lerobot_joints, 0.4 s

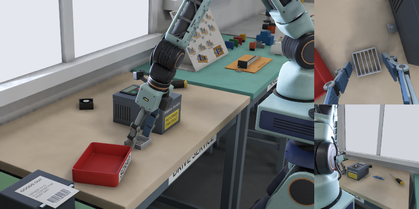R joints -40 32 10 119 -51 25 93, 400 317 30, 32 0 -95, 2 -100 0, 76. Torso joints 381. Base. Camera -253 1296 593, 48 -80 -36, -85 -53 3
{"j1.pos": -40.1, "j2.pos": 32.3, "j3.pos": 9.8, "j4.pos": 118.5, "j5.pos": -50.9, "j6.pos": 24.8, "j7.pos": 92.6, "grip.pos": 55, "t1.pos": 380.5, "forward.pos": 0.0, "left.pos": 0.0, "turn_left.pos": 0.0}

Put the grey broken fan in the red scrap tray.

{"j1.pos": -34.8, "j2.pos": 25.2, "j3.pos": 15.6, "j4.pos": 118.7, "j5.pos": -43.0, "j6.pos": 30.8, "j7.pos": 83.4, "grip.pos": 51, "t1.pos": 380.6, "forward.pos": 0.0, "left.pos": 0.2, "turn_left.pos": 0.0}
